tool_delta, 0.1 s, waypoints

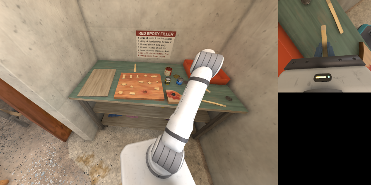R 539 538 589, 37 89 -27, -59 0 -81, 15. Base. Camera 627, 0 73 68, 100 0 0

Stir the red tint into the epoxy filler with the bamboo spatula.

R442481448485469540492 B500500500
